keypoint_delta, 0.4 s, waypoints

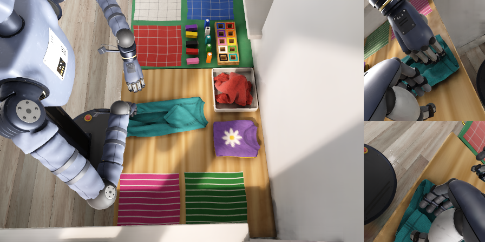R -238 1187 478, 2 96 -27, -8 27 96, 40, tips 15 19 124, 21 74 125, 4 74 125, -13 75 122, -28 75 109. L -211 1136 626, 0 100 0, -20 0 98, 19, tips 15 -30 124, 21 -64 126, 4 -64 125, -12 -65 121, -28 -67 110. Base. Camera 1985, 1 93 37, 100 -1 0

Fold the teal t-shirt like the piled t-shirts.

R501495488498511517498500528t500500501i500500500m500501500r500500500l500501500 L500500500499500504501500496t500500500i501499500m500500500r500499500l500499500 B500500500
